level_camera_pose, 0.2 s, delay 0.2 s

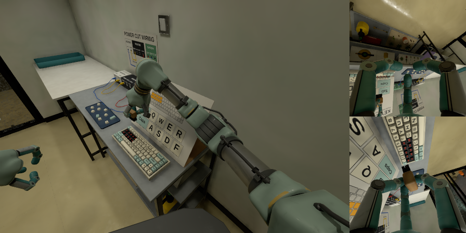R -183 367 521, -43 86 29, -90 -43 -6, 14, tips 0 -13 144, 20 12 146, -7 -5 141. L -442 400 259, -11 84 54, -98 1 -21, 25, tips 0 21 133, 18 -10 133, -17 -10 133. Base. Camera 535, 0 60 80, 100 0 0
R454592380457586529410457494014t500500500i500500500m500500500 L390600315489584554402501479025t500500500i500500500m500500500 B500500500

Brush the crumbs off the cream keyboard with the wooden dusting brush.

R439602375457586528410458491000t500514493i474478481m521497486
